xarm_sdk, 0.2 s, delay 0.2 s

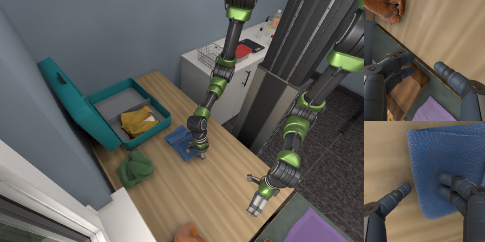R 391 -55 23, 0 -22 -97, 0 -97 22, 40, tips 0 -29 145, 12 29 146, -12 28 147. L 420 327 126, 58 13 -80, -75 -30 -59, 30, tips 0 24 145, 12 -23 147, -12 -23 146. Base. Camera 803 308 942, -41 -49 -77, -79 61 3
right.set_servo_cartesian([391.3, -55.4, 23.2, 167.1, -0.1, -0.1])
right.set_gripper_position(270)
right.move_thumb(0.0, -28.7, 145.4)
right.move_index(11.5, 28.9, 146.5)
right.move_middle(-11.5, 28.0, 146.8)
left.set_servo_cartesian([420.4, 326.7, 126.2, -143.6, -4.4, -71.3])
left.set_gripper_position(201)
left.move_thumb(0.0, 23.7, 145.4)
left.move_index(11.5, -23.1, 146.7)
left.move_middle(-11.5, -23.2, 146.3)
base.move(0.0, 0.0, 0.0)

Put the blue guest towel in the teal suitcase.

right.set_servo_cartesian([391.5, -60.9, 22.4, 164.2, -0.2, -0.1])
right.set_gripper_position(184)
right.move_thumb(0.0, -21.1, 145.3)
right.move_index(11.5, 22.1, 146.6)
right.move_middle(-11.5, 20.1, 146.9)
left.set_servo_cartesian([420.6, 326.7, 126.2, -143.6, -4.4, -71.3])
left.move_thumb(0.0, 23.9, 145.6)
left.move_middle(-11.5, -23.3, 146.3)
